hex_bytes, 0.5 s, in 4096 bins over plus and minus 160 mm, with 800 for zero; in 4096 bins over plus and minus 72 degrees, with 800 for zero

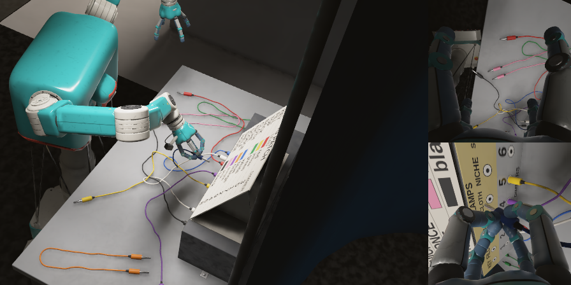R 120 1338 1132, 63 71 -31, -14 49 86, 10, tips 0 -8 118, 17 0 122, 0 16 122, -4 0 116. L -7 1216 1646, 16 99 -3, 81 -12 58, 126, tips 0 73 123, 73 0 123, 0 -73 123, -72 0 123. Base. Camera 1513, 10 74 66, 99 -13 0

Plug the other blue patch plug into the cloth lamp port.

7E3910A5E7FA7F67F5FFF800800800800800800800800800800800800800800800800800800000800800800800800800800800800800800800800800800
